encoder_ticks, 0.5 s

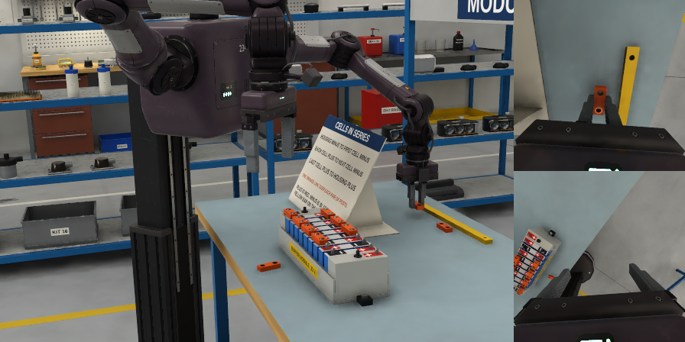R joints 152 54 -147 101 -84 30 121, 455 -377 366, 0 0 -100, 0 -100 0, 110. L joints 85 72 -120 80 -55 4 55, 423 503 38, 0 0 -100, 71 71 0, 19. Torso joints 861. Base. Camera 1059 -1394 638, -51 82 -24, 85 52 -3
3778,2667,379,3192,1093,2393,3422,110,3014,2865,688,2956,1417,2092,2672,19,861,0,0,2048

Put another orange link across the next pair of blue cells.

3780,2667,380,3192,1091,2394,3422,110,3059,2714,714,2994,1346,2074,2851,0,860,0,0,2048
